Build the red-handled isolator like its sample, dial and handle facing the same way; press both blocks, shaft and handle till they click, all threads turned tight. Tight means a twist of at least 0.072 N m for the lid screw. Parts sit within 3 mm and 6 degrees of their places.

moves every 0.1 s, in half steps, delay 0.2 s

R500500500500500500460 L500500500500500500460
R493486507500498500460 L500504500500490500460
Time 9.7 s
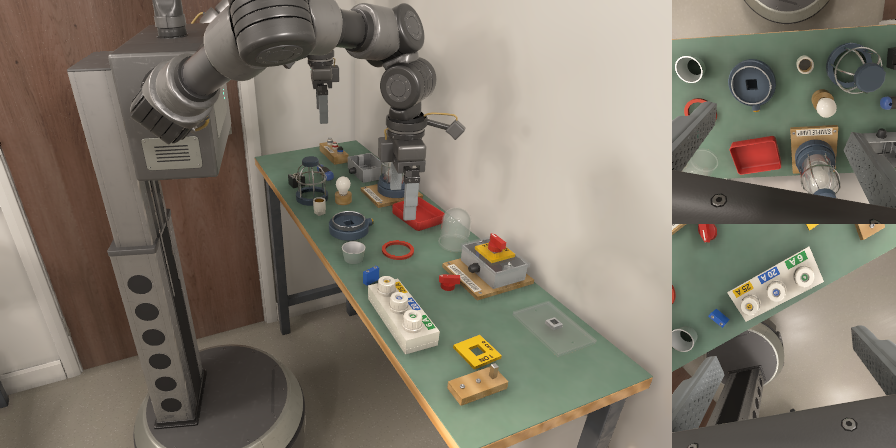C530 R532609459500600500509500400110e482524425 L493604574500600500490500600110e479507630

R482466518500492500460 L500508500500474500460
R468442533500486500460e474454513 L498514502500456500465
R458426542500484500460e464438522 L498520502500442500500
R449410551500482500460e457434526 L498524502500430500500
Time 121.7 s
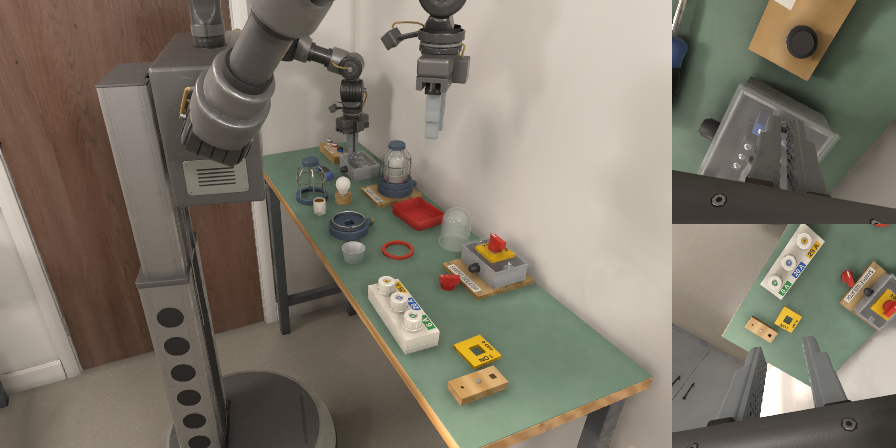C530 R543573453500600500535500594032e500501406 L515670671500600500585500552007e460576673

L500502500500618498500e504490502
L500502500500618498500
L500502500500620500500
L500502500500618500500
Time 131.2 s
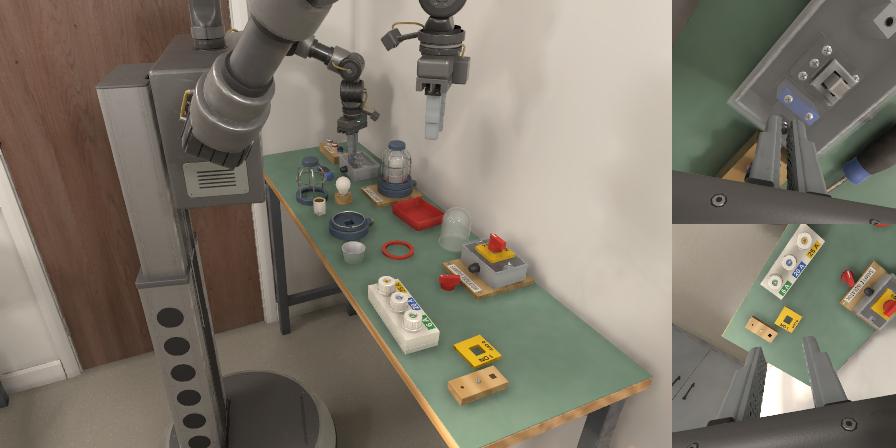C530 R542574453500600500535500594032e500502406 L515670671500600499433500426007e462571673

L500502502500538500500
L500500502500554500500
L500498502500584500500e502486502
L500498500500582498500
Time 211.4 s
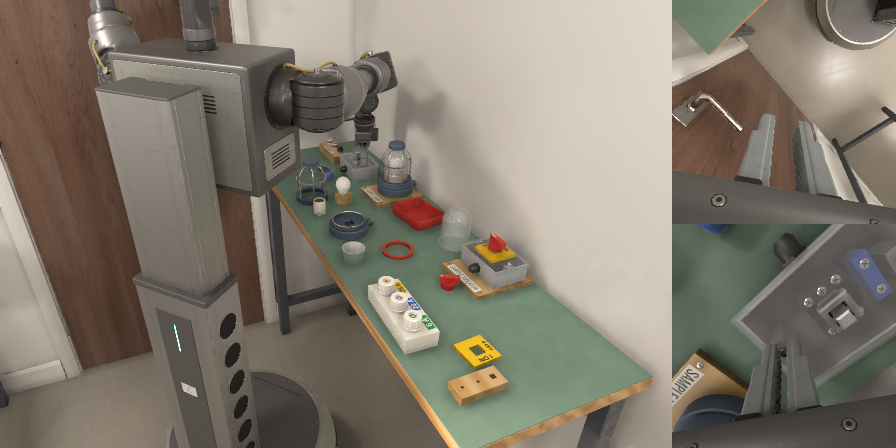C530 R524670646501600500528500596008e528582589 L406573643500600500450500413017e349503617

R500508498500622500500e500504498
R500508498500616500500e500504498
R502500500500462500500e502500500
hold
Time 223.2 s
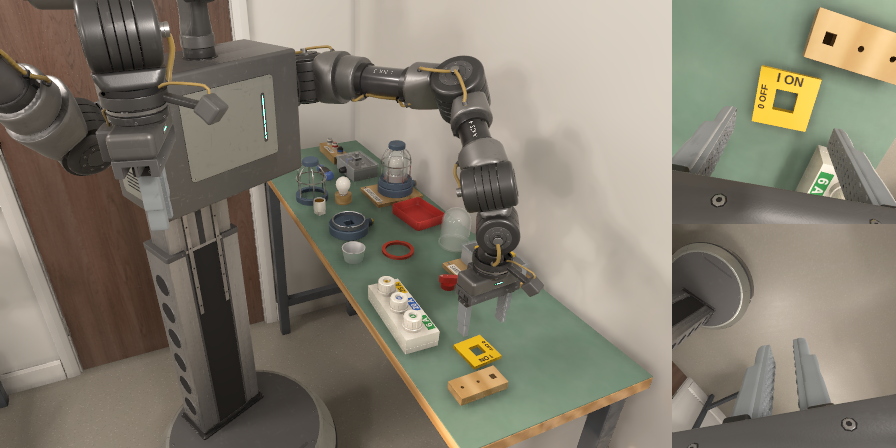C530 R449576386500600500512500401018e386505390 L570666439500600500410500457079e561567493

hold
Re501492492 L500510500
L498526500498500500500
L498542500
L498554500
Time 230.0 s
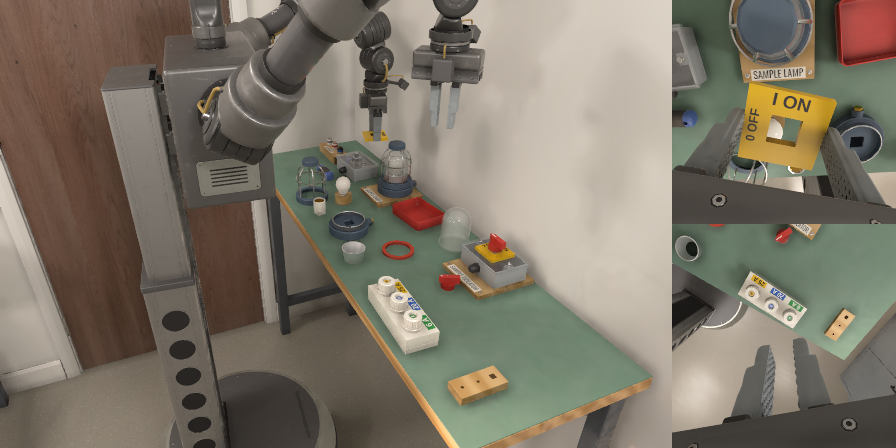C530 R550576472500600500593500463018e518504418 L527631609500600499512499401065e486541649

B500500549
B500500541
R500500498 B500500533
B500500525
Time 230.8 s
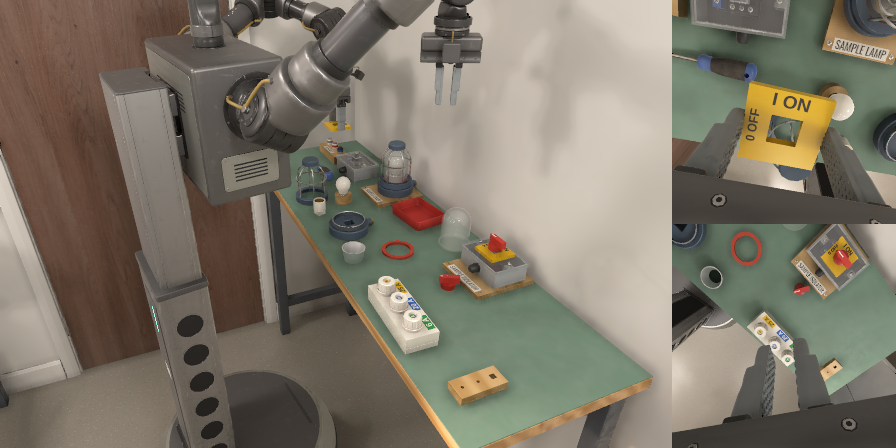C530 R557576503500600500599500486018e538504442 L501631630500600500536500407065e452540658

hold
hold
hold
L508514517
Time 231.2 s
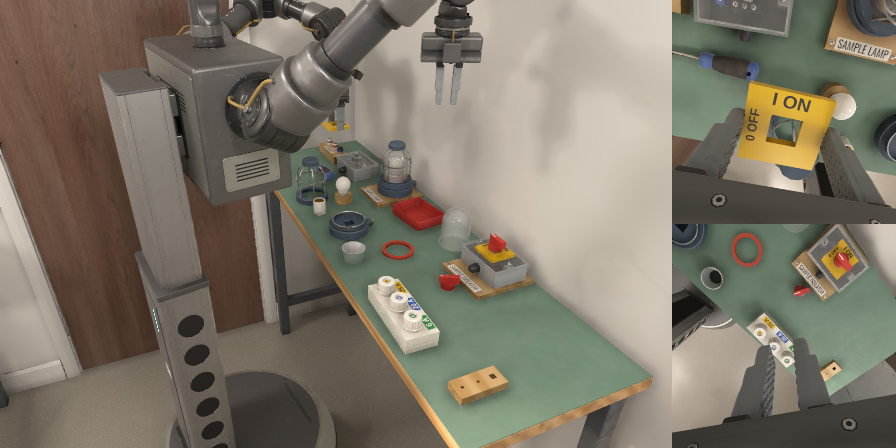C530 R557576503500600500599500487018e539504443 L501631630500600500537500407065e451541658

L521528532500498500500
L531542549500496500500
L540550560500496498500
L545562573500496498500
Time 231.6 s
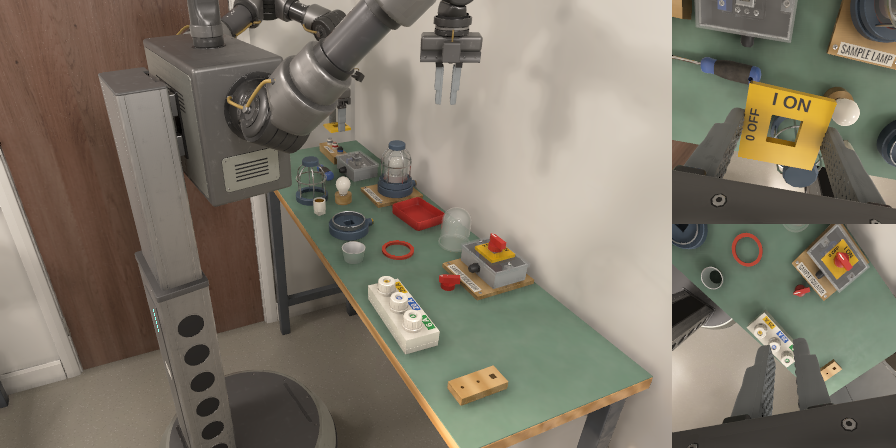C530 R557576503500600500599500487018e539504443 L503634633500600500537500407065e452543659

L546568579500496498500
L544570577500494500500
L541566567
L531562549502496498500
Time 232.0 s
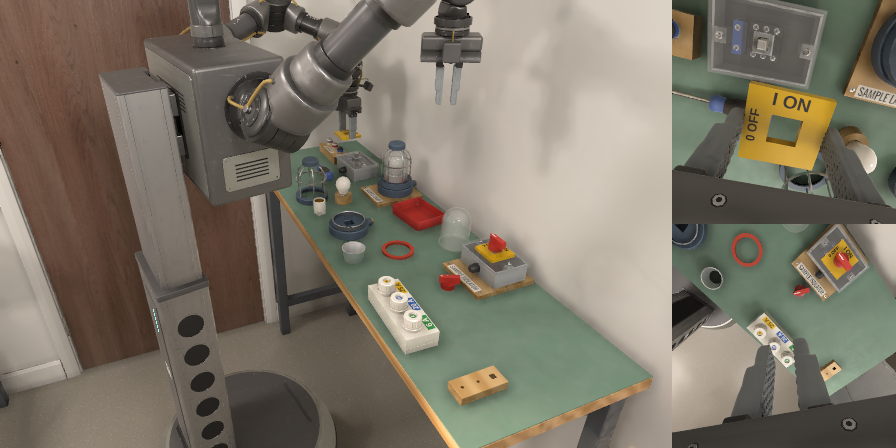C530 R557576503500600500599500487018e539504443 L511646647500600499540500408065e457552659

L521554532
L510542517
L503528506
L502514500
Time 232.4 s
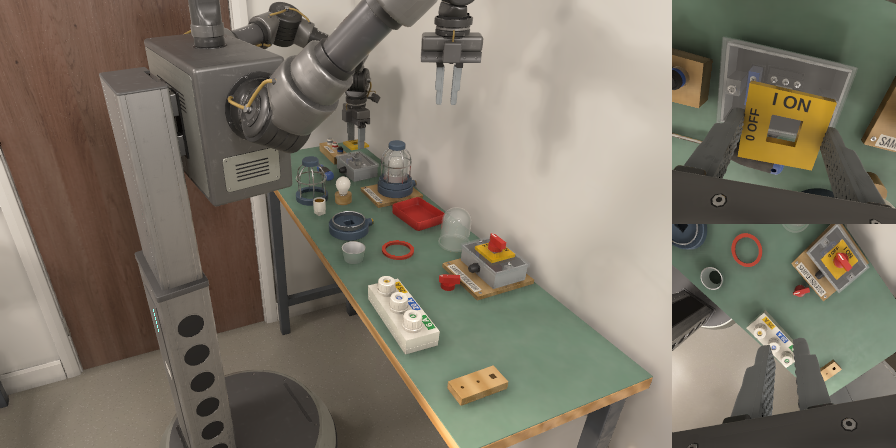C530 R557576503500600500599500487018e539504443 L518658658500600500542500409065e462561657

L500506498
hold
hold
hold
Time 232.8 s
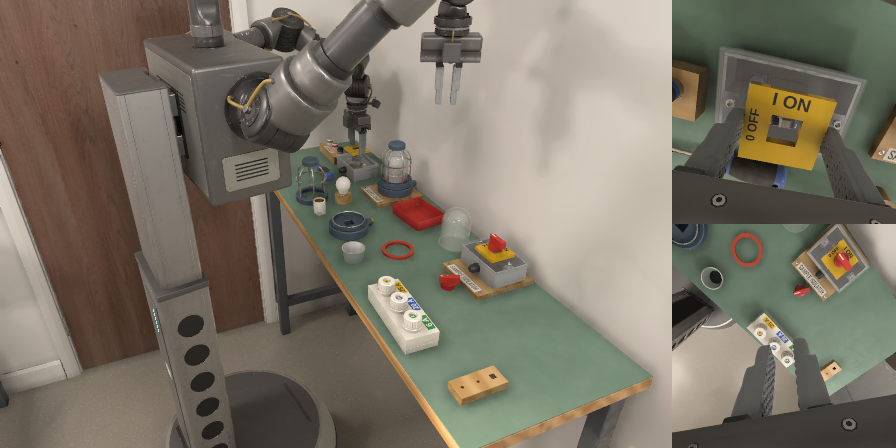C530 R557576503500600500599500487018e539504443 L518662659500600500542500409065e463564656

L500500500500498500500
L500502498
L498506498500498500500
L498508498500498500500
L500508500
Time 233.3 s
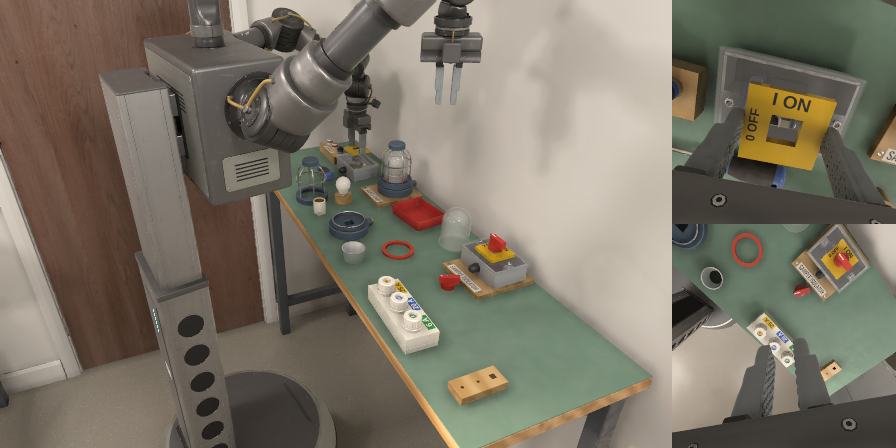C530 R557576503500600500599500487018e539504443 L518663658500600500543500410065e464565656

L500508500
L500510500
L500512500
L500512500
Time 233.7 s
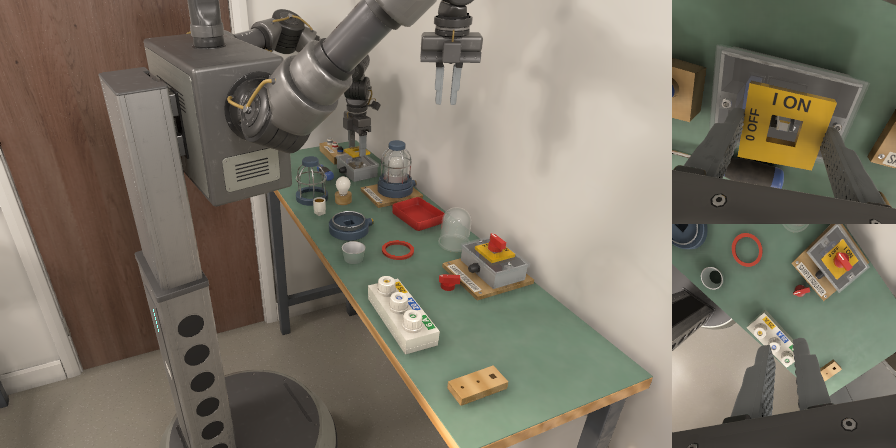C530 R557576503500600500599500487018e539504443 L518664658500600500544500410065e464566656

L498512500
L500512500e504502496
L500512500
L500510500
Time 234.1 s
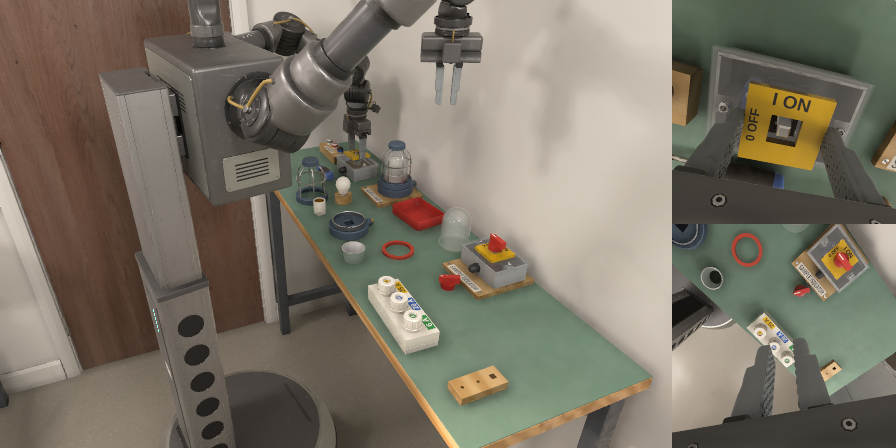C530 R557576503500600500599500487018e539504443 L518667658500600500544500410065e464567656

L500510500
L500512500
L500512500
L500512500
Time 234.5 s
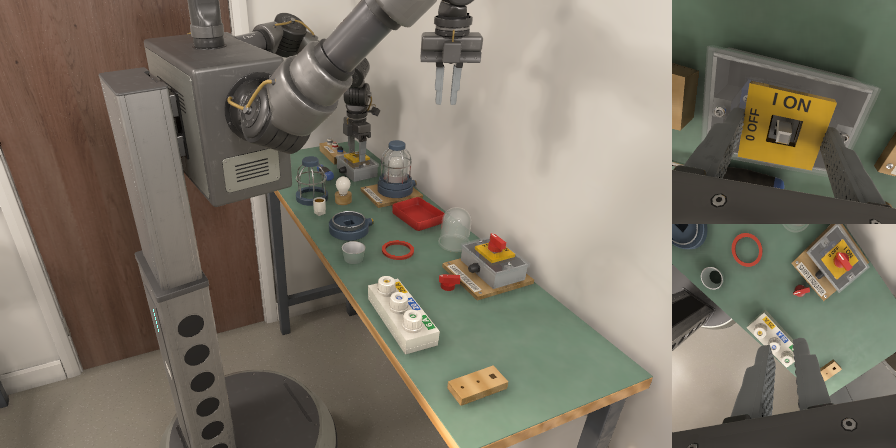C530 R557576503500600500599500487018e539504443 L518669658500600500544500410065e465568656

L500500500
hold
hold
hold
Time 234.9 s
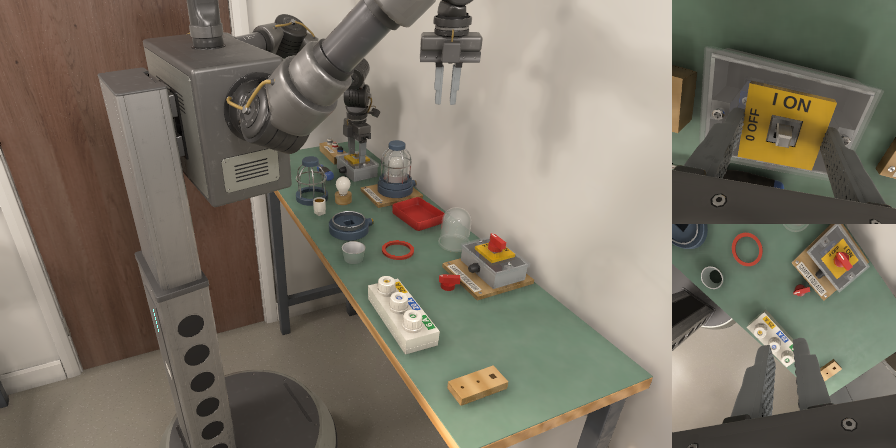C530 R557576503500600500599500487018e539504443 L518670658500600500544500410065e465569655

hold
hold
R500500500500500500507 L498500500500500500510
L500500500500500500507
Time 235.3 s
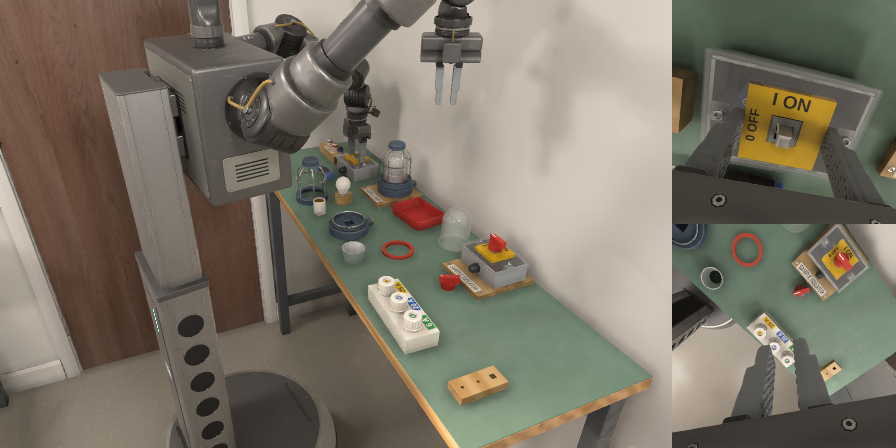C530 R557576503500600500599500487018e539504443 L518670658500600500544500410065e465569656

L500500500
hold
R500506498500496500500 L498492500
R502524496500488500500 L498470500
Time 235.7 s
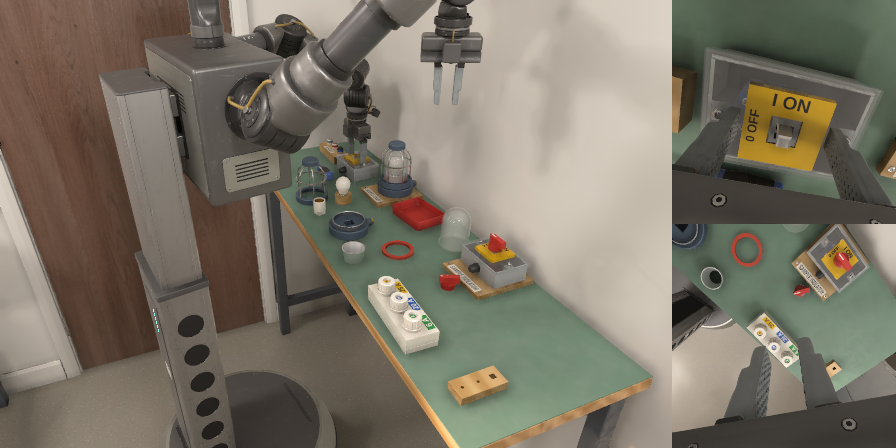C530 R557576503500600500599500487025e539504443 L518670658500600500544500410072e465569656

R505546494500476500500 L496444498
R507566491500466500500 L489422493500504500500
R509582489500456500500 L475408485500506500500
R511596487500450500500e537544494 L462396480500510500500
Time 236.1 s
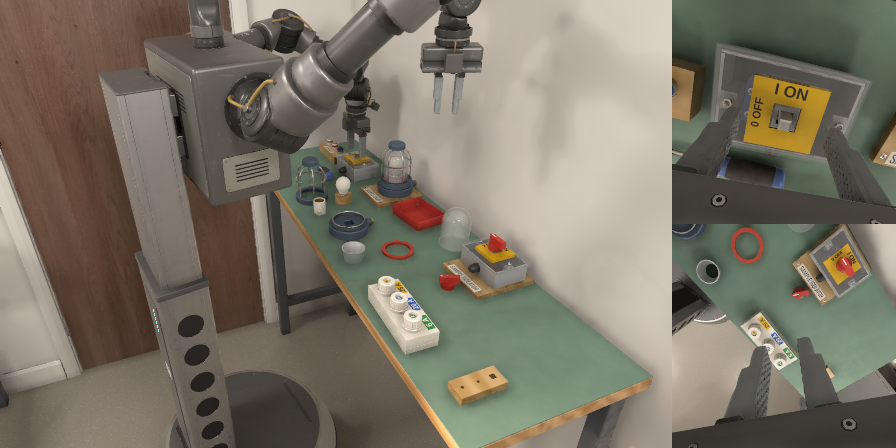C530 R558582503500600500600500499025e541507442 L518663658501600500544500410072e463565656

R512608485500444500500e539548496 L452388475500510502500
R510614485500440498500 L447384472500510502500
R512614485500440498500 L445386470500510502500
R514612485500440500500e549582497 L445388470498512502500e440422500
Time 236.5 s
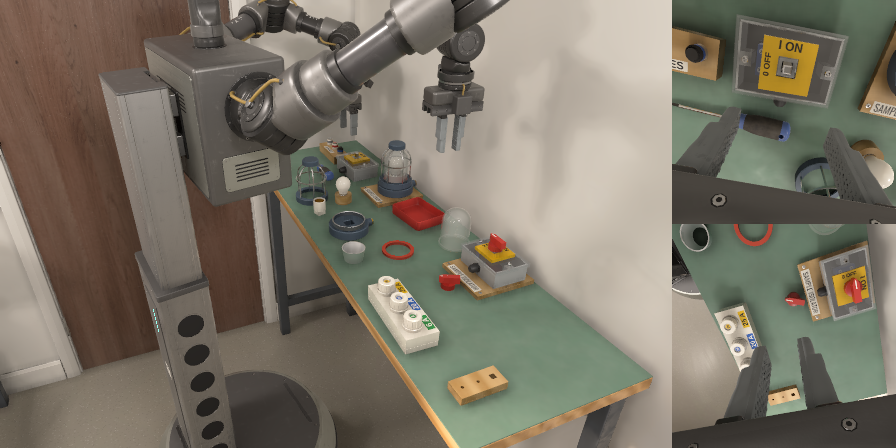C530 R560603500500600500594501535025e548516441 L510641654501600501538500407072e454551660

R513614487500440500500 L445386470498512502500e441408488
R511614487502440500500e543592496 L443386470500512502500e438408482
R512614485502440498500e536590498 L441386468500510502500e436406475
R512612483500442498500e533596495 L441388468500510502500e434416473
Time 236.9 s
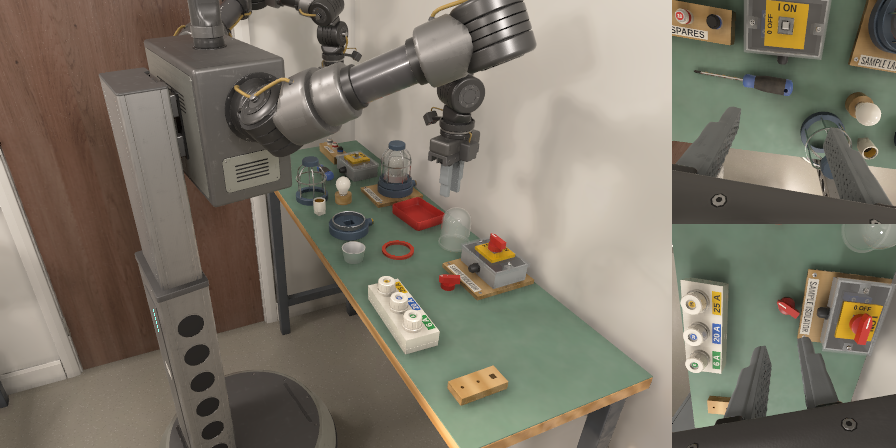C530 R563627497500600500571501571025e558531441 L499618648501600500530500405072e442535660

R512608485500442498500e526590499 L443386470500512502500e433416463
R509600489500446500500e518584498 L445390470498512502500e432424461
R509588491500454500500e512574497 L447398472498510502500e438436461
R507570495500464498500 L452410475500508502500e449450469
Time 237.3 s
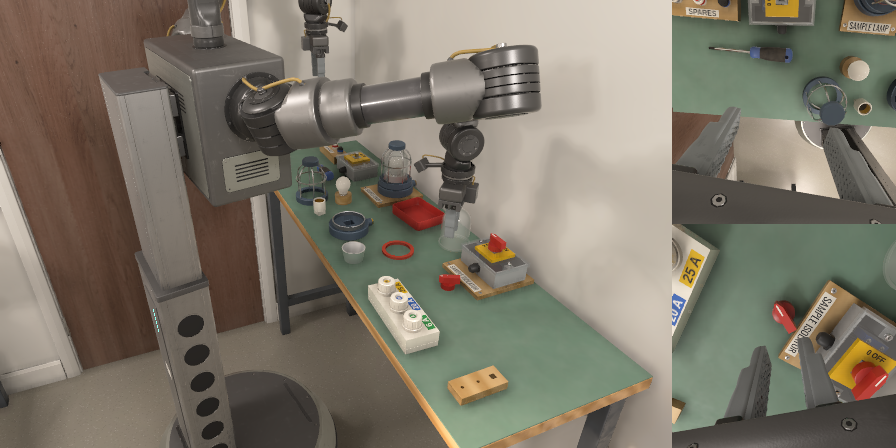C530 R565650494500600500536500593025e565550441 L487595641501600501522501403072e428517655

R504556496502472498500 L462426480500506502500e458454463
R502540498500484500500 L471442485498506502500e466458462
R500524498500494500500 L481462490e477472473
R500508502 L490480495500502500500
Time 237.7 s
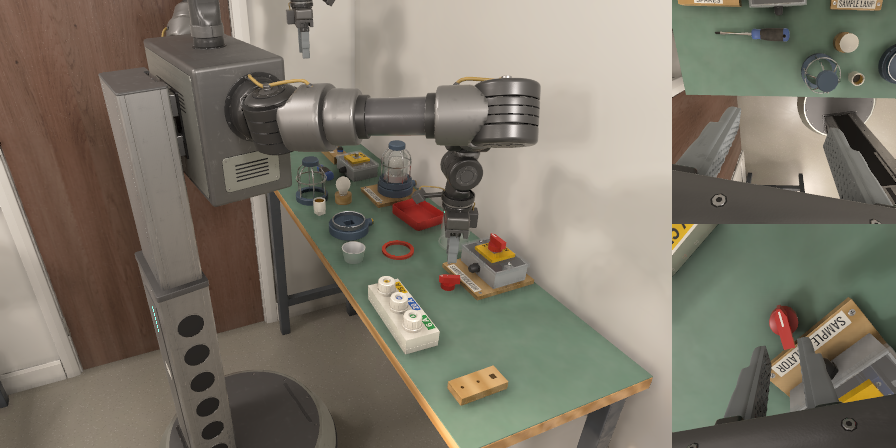C530 R566664493500600500512500599025e567562441 L478578636501600500517500401072e416505647

hold
R500500502
hold
hold
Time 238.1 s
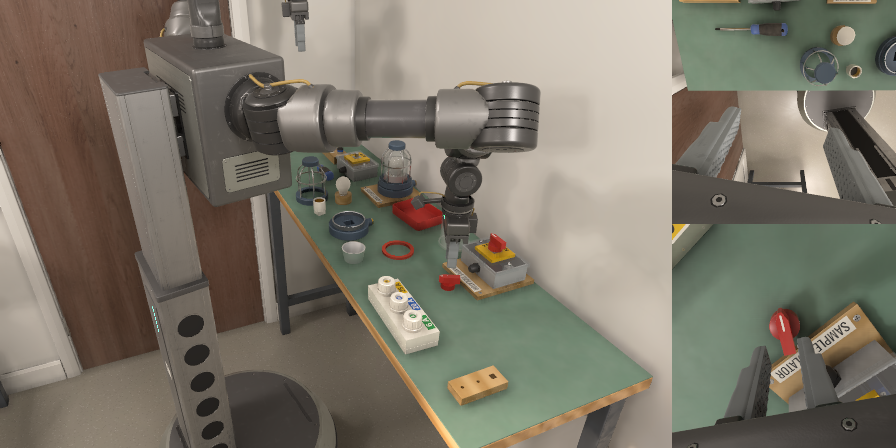C530 R566666493500600500511500599025e567564442 L476574635501600500516500401072e413502644

R500514500e500522496
R500534500e502540498
R498550500e502546500
R500552500
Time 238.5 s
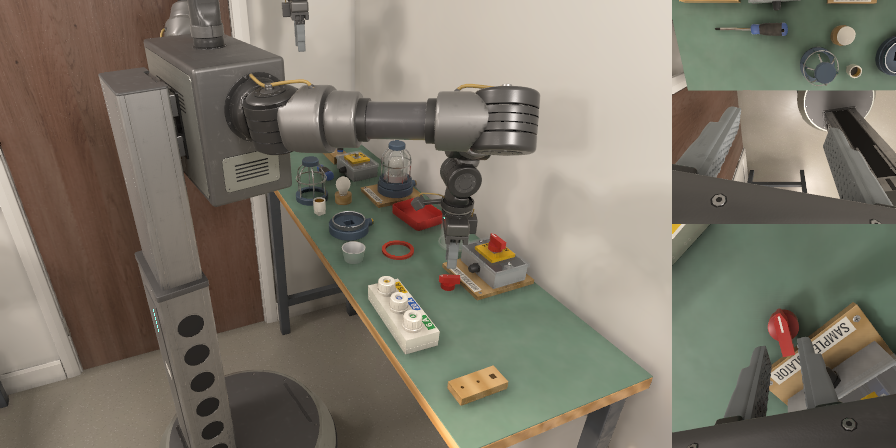C530 R566668493500600500511500599025e567565442 L476574635501600500516500401072e413502644

R500546502 L500500500
R500532502
R498520500
hold
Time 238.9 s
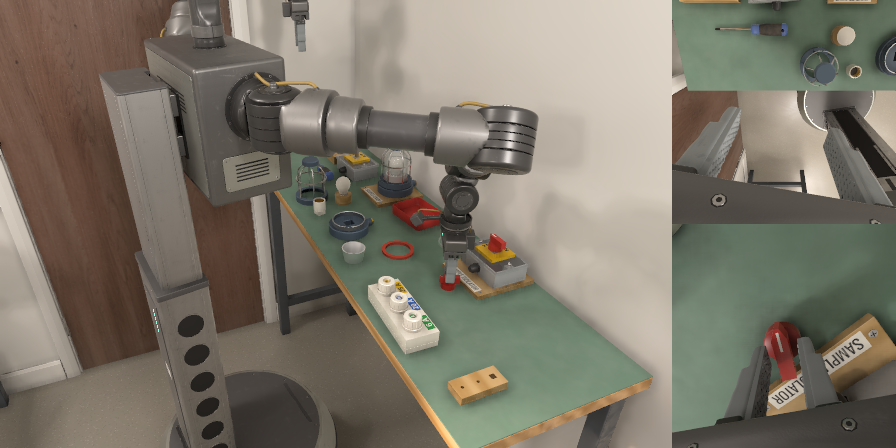C530 R566677494500600500511500599025e568573443 L477574635501600500516500401072e413502644

hold
hold
R500500500500500500476
hold
hold
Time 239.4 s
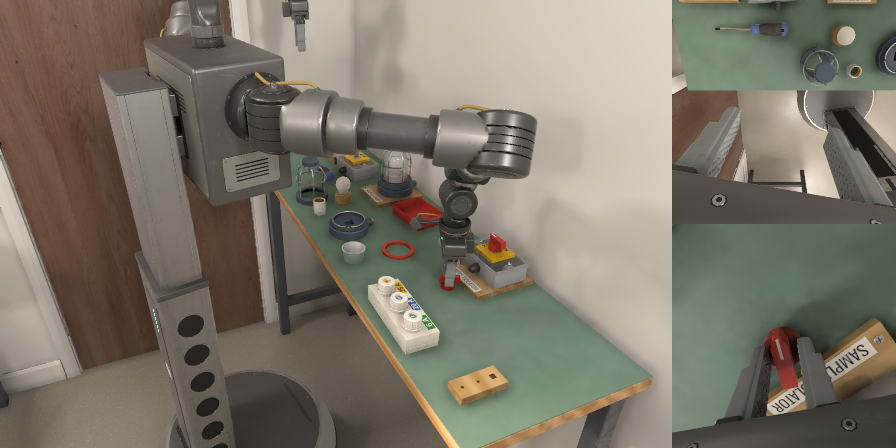C530 R566679493500600500511500599025e568575443 L476574635501600500516500401072e413502644

hold
L500500500
hold
R500492500
R500470500
R500444500502504500500
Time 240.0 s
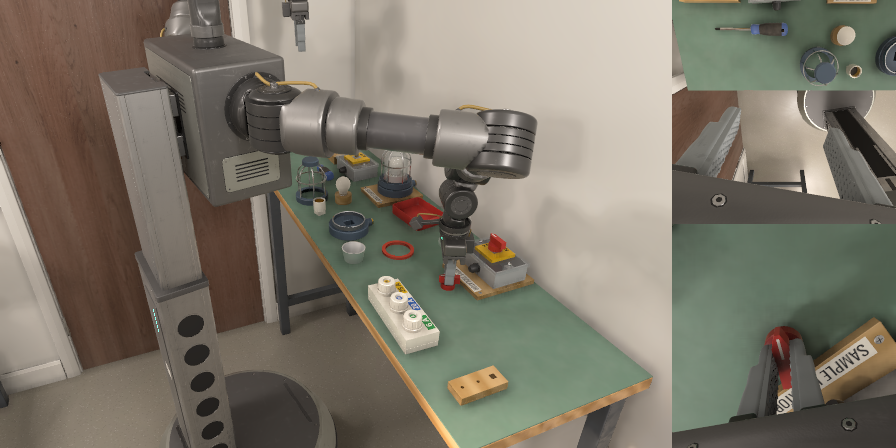C530 R566679493500600500511500599012e568575443 L476574635501600500516500401072e413502644

R500418502502516500500
R495408508500532500500e495444491
R491402525498552500500e501438510
R484410543498566502500e505444533
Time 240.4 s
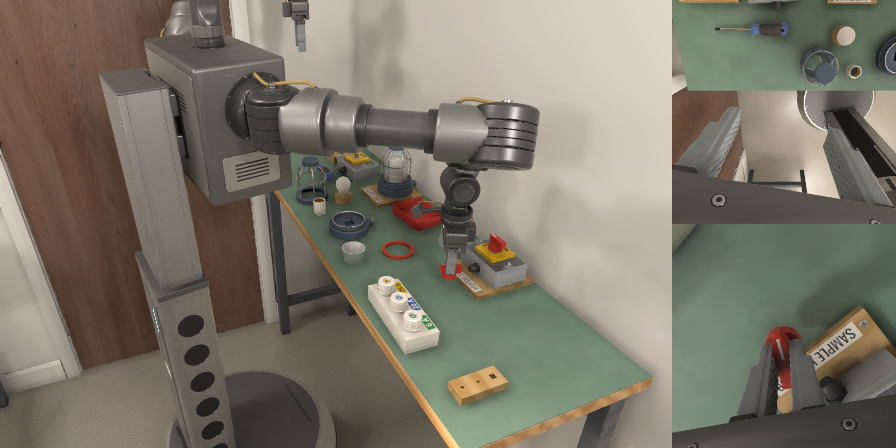C530 R566669493500600501516499599012e567570440 L477574635501600500516500401072e413502644

R477424568500572502500e510452557
R471444587500574502500e514456584
R466458599500576500500e511452608
R466472599500572500500e507462607
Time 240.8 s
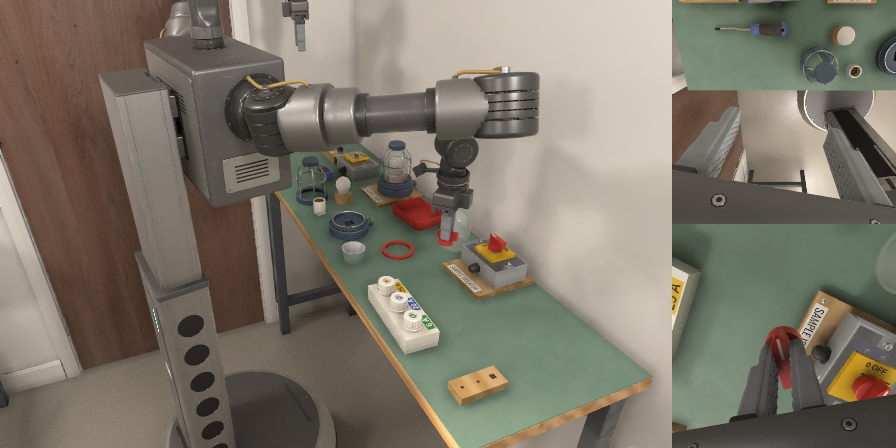C530 R563651502500600501555499584012e568558446 L476574635501600500516500401072e413502644

R469480587500564502500e503480591
R474484574500554502500e500488574
R480490554500540500500e498492556
R486492537502528500500e496494540
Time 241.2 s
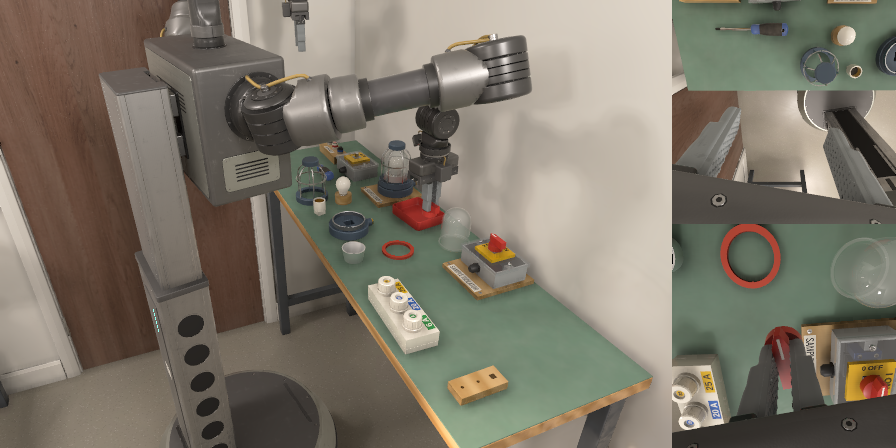C530 R556644521500600500588500547012e569551467 L476574636501600500516500401072e413502644

R492496519502516500500
hold
R500500500500500500500
hold
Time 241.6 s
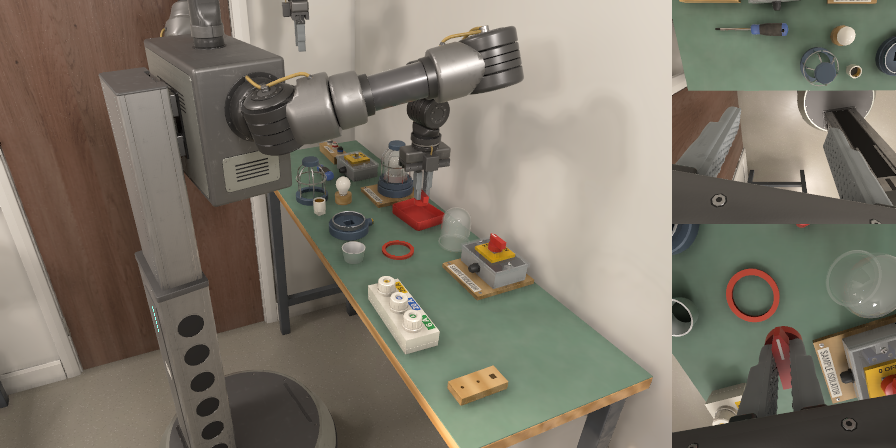C530 R553642530500600500597500526012e568549476 L477574635501600500516500401072e413502644

hold
B500500504
B500500514
B500500527
R498500502 L496500502 B500500541
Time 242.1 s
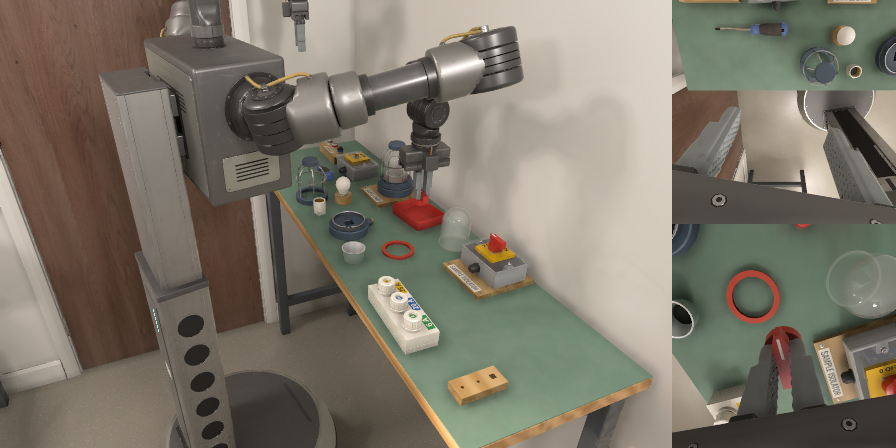C530 R553642530500600500596500526012e568549476 L476574635501600500516500401072e413502644

B500500551
R498500504 L496500504 B500500562
B500500569
R498498502 B500500574
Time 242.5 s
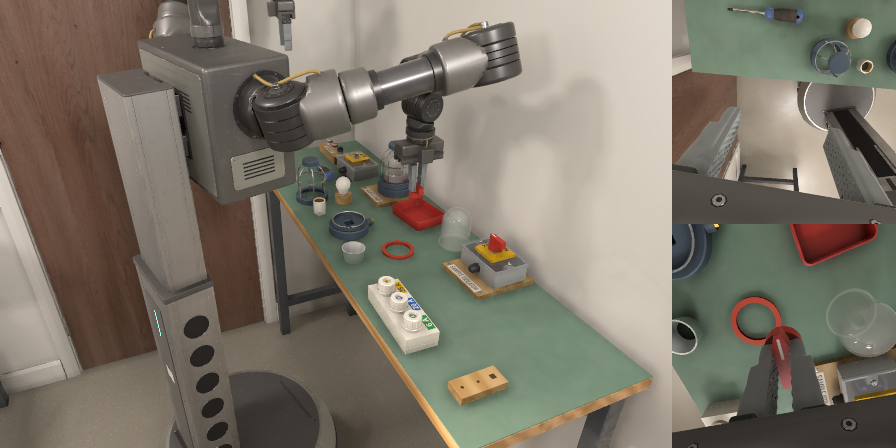C530 R551642543500600500593500537012e572549491 L463574640500600500526500404072e399502642

L498500498 B500500578
B500500579
B500500576
B500500575
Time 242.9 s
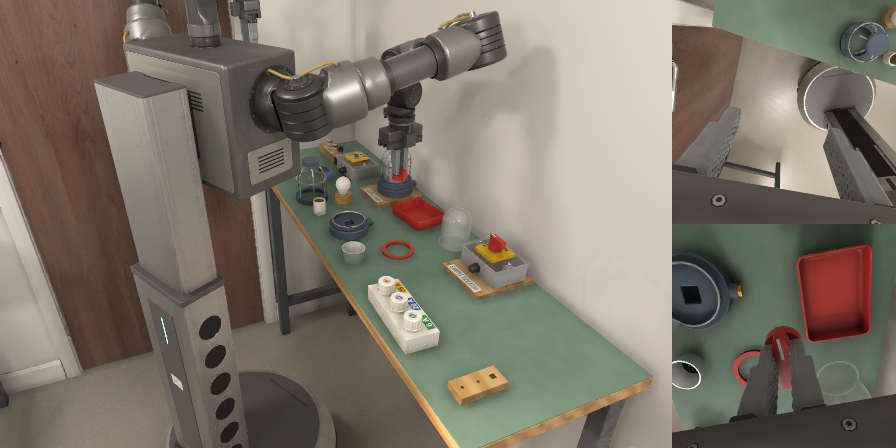C530 R541642569500600500583500556012e573549523 L435574645500600500547500412072e372502632

B500500570
B500500561
B500500551
R502500498 B500500539
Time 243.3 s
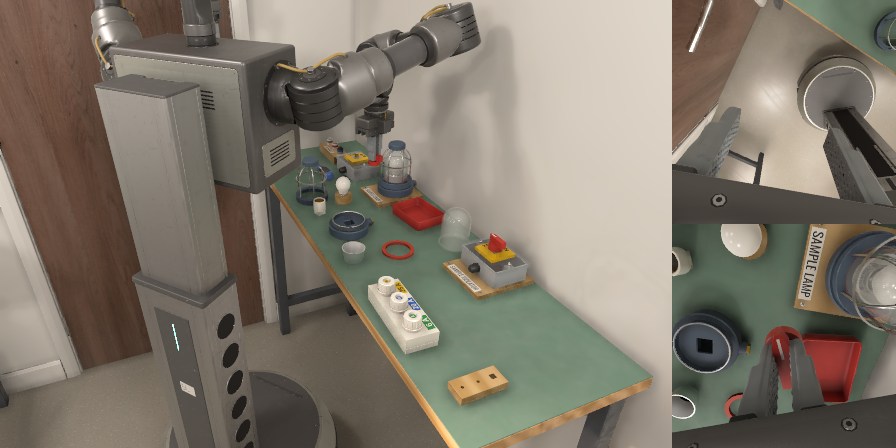C530 R526642593500600500569500573012e568549555 L406574643501600500565500424072e348502618

B500500528
L504498500 B500500516
R504500496 L506498501
L504500500
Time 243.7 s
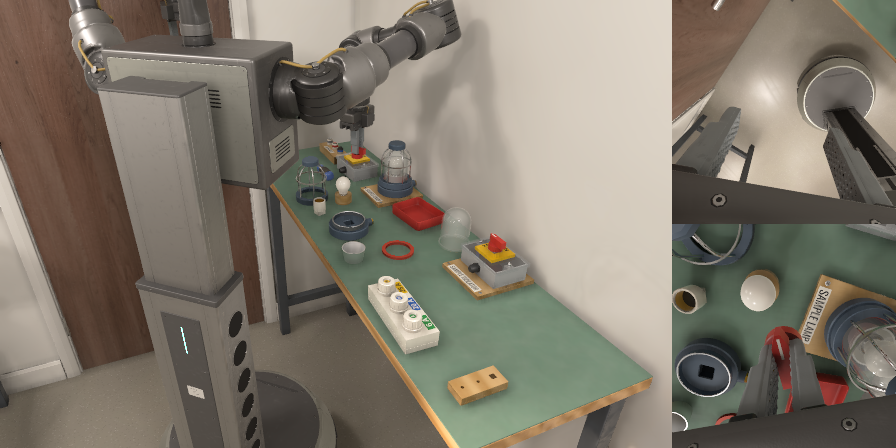C530 R516642605500600500559500581012e562549572 L390574640501600500574500432072e335502607

hold
R500500500
hold
hold
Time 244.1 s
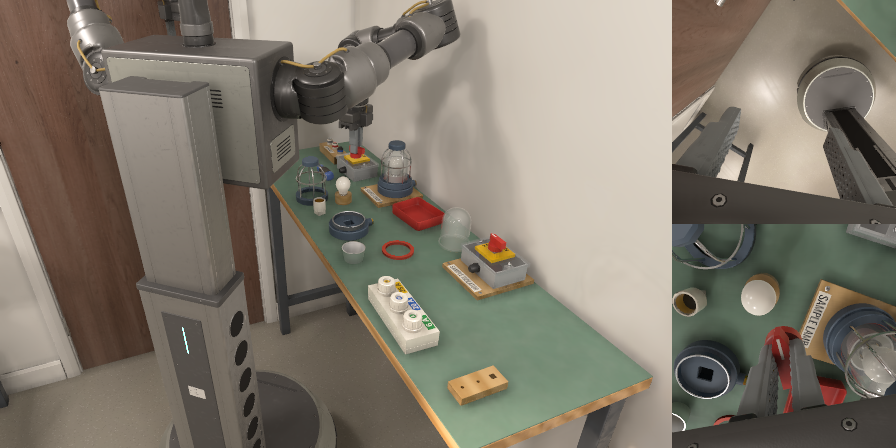C530 R516642605500600500558500581012e562549573 L390574639500600500574500433072e335502606

R502504522500506500500
R503508545500512500500
R505512569500518500500
R505514585500522500500
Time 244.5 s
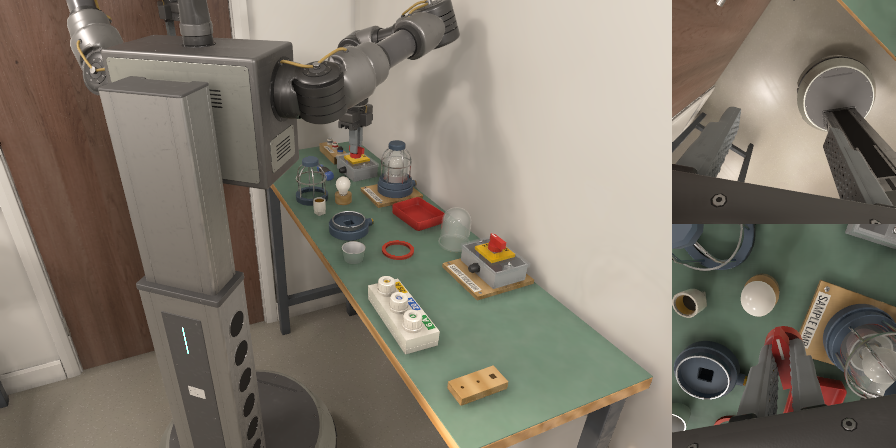C530 R516643607500600500560500580012e561550573 L389574639501600500574500433072e335502606

R506516601500526500500
R505518611502528498500e440520554
R506520617502530498500e428522559
R506522617502530498500e417526560
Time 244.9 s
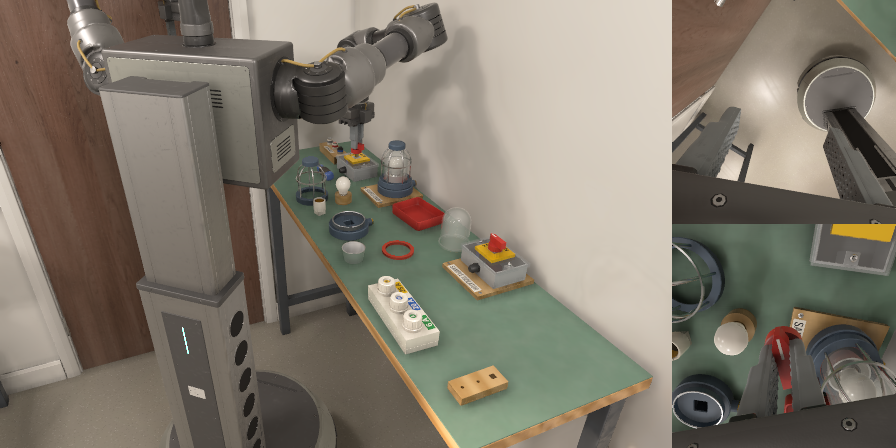C530 R517645623499600499571501570012e554553581 L390574639500600500574500433072e335502606

R507524607502528500500
R506528595502526500500
R505532573502522498500
R503534551500516498500
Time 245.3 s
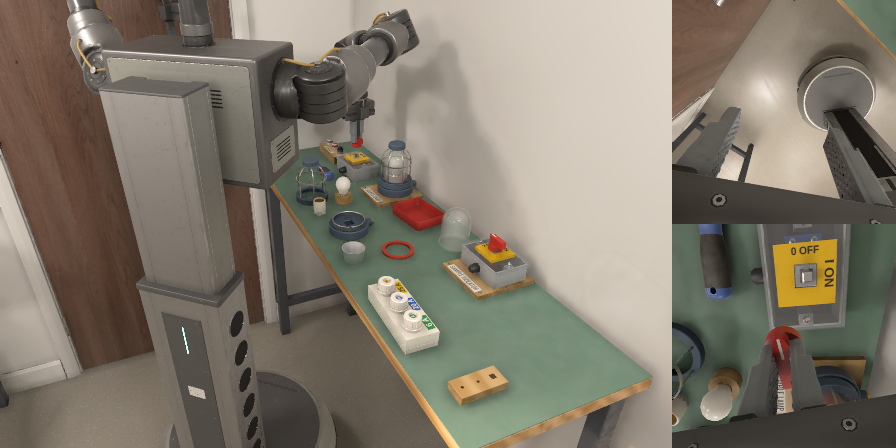C530 R518650646499600499584501554012e538559593 L390574639500600500574500433072e335502606

R503532526500510498500
R501524510
R502514500
hold
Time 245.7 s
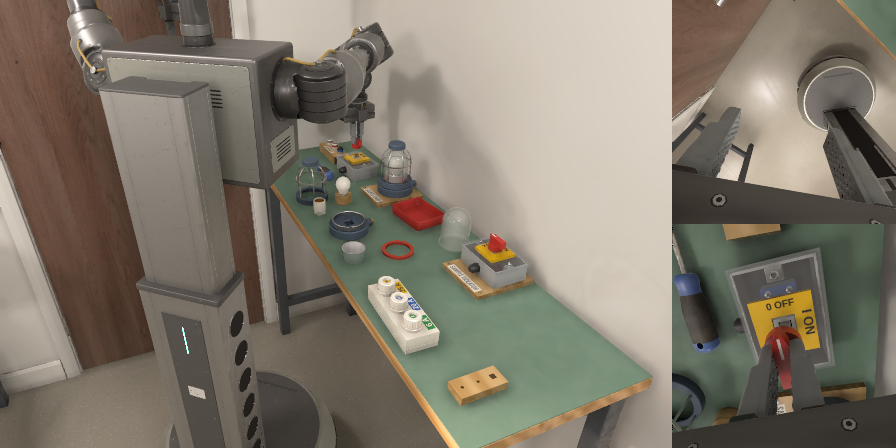C530 R518657658500600499590500544012e524568599 L389574640500600500574500433072e335502606

hold
R498500500
hold
hold
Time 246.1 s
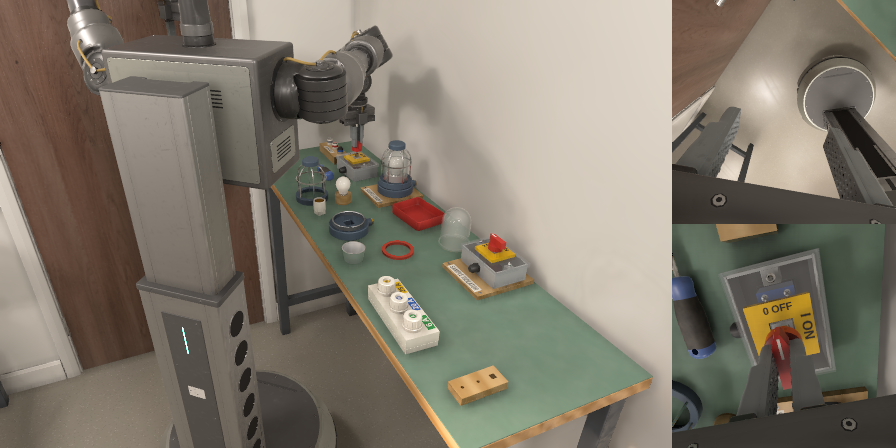C530 R518658658500600500590500543012e524569600 L390574639500600500574500433072e335502606

hold
R500504500
R500506500
R500508500
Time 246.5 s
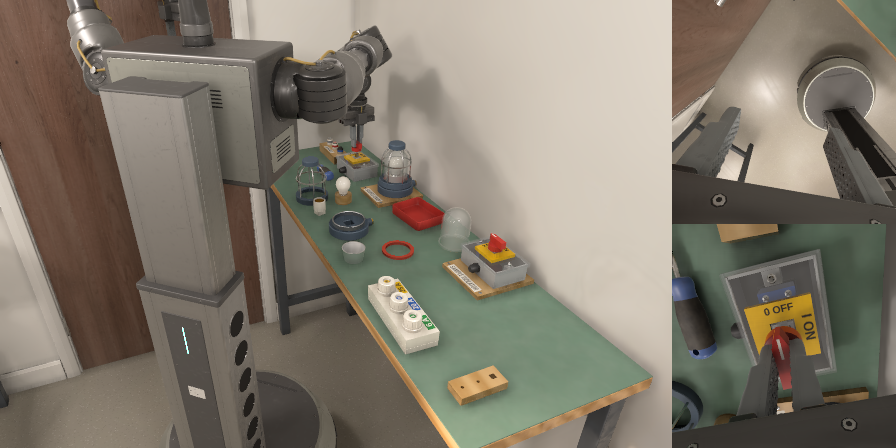C530 R518658658500600500590500543012e524569600 L390574639500600500574500433072e335502606

R500508500
R500510500
R500510500502500502500
R500510500
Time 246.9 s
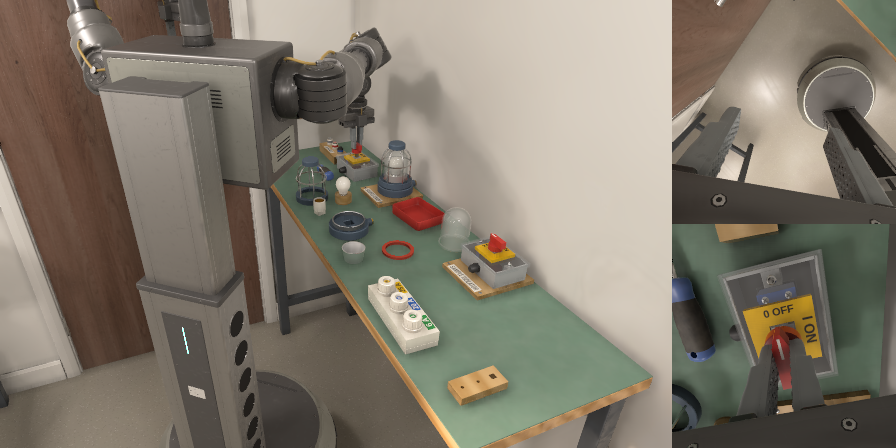C530 R518660658500600500590500544012e523570600 L390574639500600500574500433072e335502606

R502510498500500500500
R500512498
R500514500
R500512502
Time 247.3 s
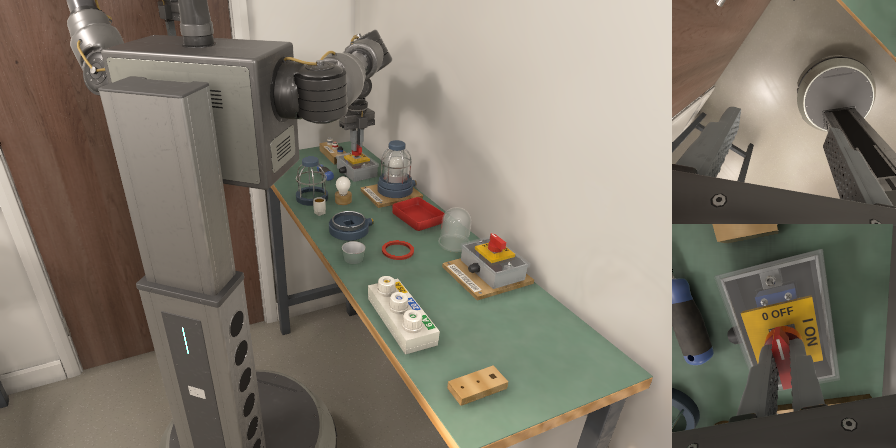C530 R518662658500600500590500544012e524572600 L390574639500600500574500433072e335502606

R500512500
R500516500
R500520500
R500526500
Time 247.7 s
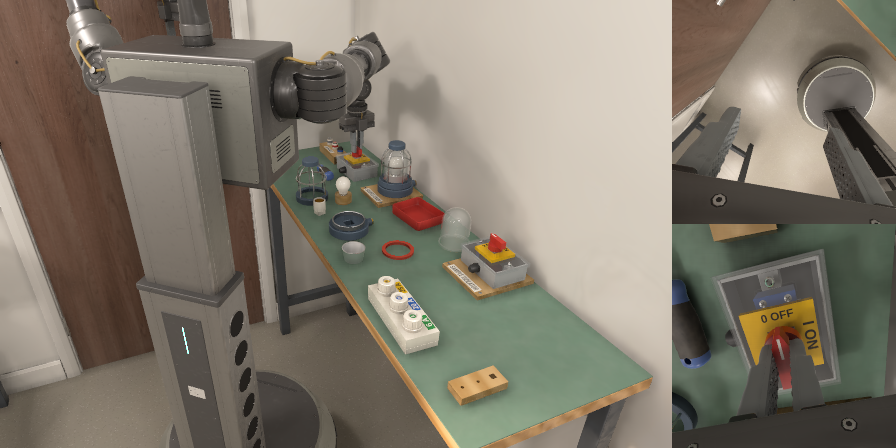C530 R518664658500600500590500543012e523573600 L389574639501600500574500433072e335502606

R500530500
R500534500
R500502502
hold
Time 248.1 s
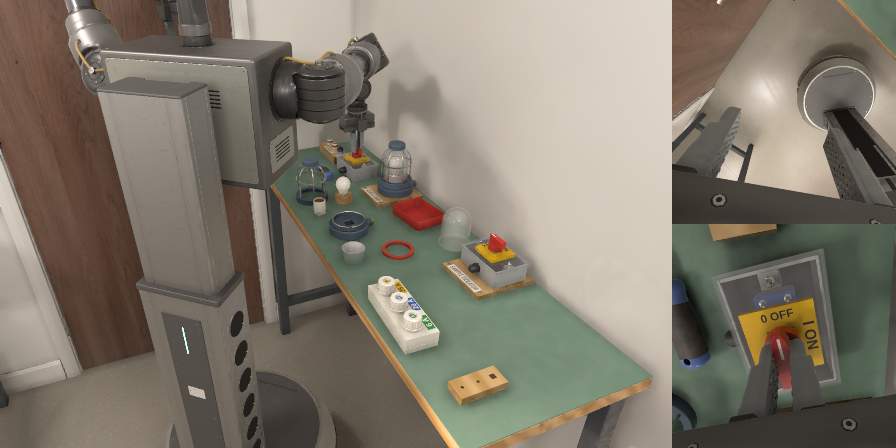C530 R518664658500600501590500543012e522574600 L389574638501600501574500433072e335502606

hold
hold
hold
hold
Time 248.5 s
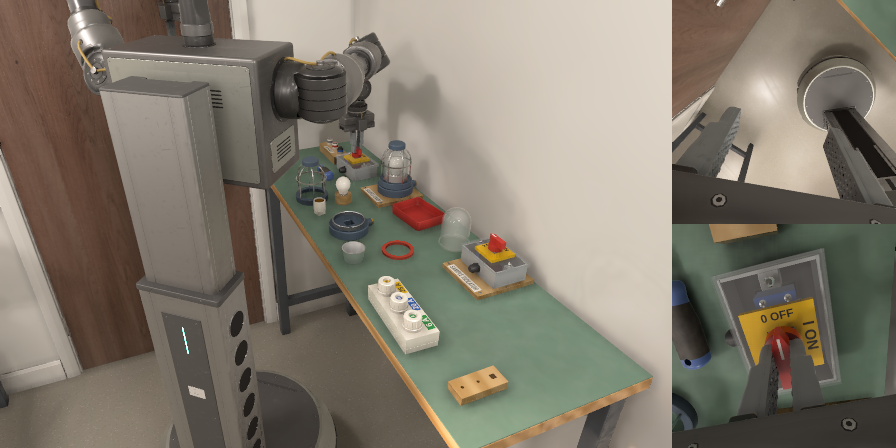C530 R518664658500600500590500544012e522573600 L390574640500600500574500433072e335502606

R500502500500500500515
hold
hold
hold
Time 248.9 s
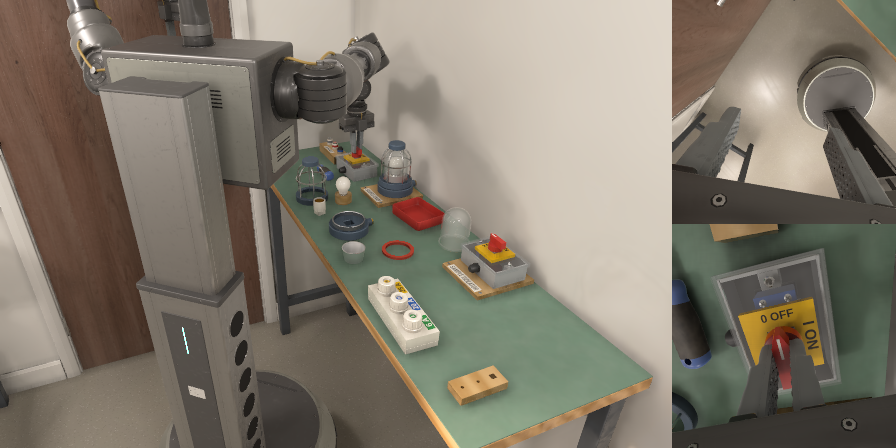C530 R518664658500600500590500544012e522573600 L390574639500600500574500433072e335502606

hold
hold
R500492500
R500474500
R502452496
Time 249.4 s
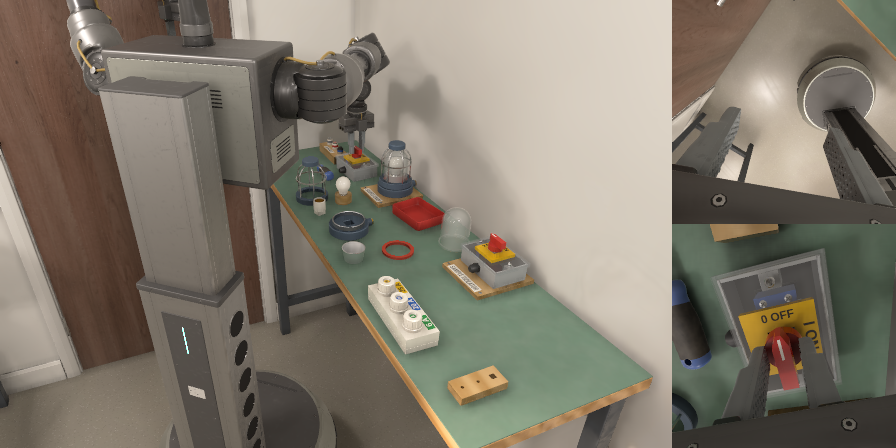C530 R518664658500600500590500544027e522573600 L390574639500600500574500433072e335502606

R505434488
R510424479
R516422465
R520424458500500502500e560428464
